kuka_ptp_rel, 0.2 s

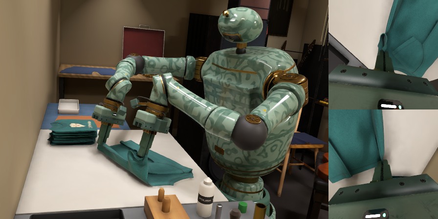R joints 105 27 -100 89 -127 83 -63, 614 -107 39, 27 6 -96, 93 25 28, 4. L joints 86 28 -69 104 106 -129 39, 560 120 79, 29 7 -96, -92 -25 -29, 2. Torso joints 213. Base. Camera 975 939 443, -49 -84 -24, -87 48 9

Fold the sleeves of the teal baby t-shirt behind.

R: PTP_REL {A1 -0.24, A2 1.57, A3 -0.18, A4 3.66, A5 -2.81, A6 -1.18, A7 3.41}
R: GRIP(5.4)
L: PTP_REL {A1 0.44, A2 0.89, A3 -2.44, A4 5.48, A5 -0.95, A6 -0.60, A7 5.20}
L: GRIP(4.5)
